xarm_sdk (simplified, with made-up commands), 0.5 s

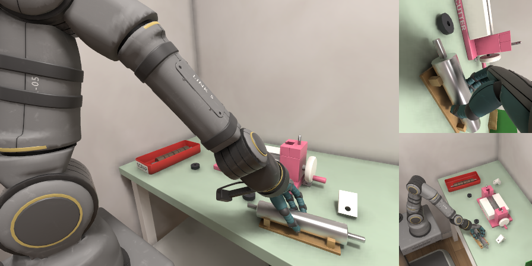R 374 -250 26, 4 -46 -89, 100 10 0, 30, tips 13 17 104, 18 59 105, 4 60 105. Base. Camera 21 -308 313, 74 62 -28, 62 -78 -8
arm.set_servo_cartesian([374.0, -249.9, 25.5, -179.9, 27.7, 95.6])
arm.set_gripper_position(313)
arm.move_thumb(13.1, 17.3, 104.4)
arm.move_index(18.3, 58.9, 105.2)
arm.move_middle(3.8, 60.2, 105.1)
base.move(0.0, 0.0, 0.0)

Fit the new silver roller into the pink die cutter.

arm.set_servo_cartesian([400.2, -228.7, 130.0, -182.0, 35.2, 78.8])
arm.set_gripper_position(151)
arm.move_thumb(14.6, 43.0, 96.4)
arm.move_index(16.8, 42.0, 100.2)
arm.move_middle(3.2, 50.3, 102.0)
base.move(0.1, -0.1, 0.0)
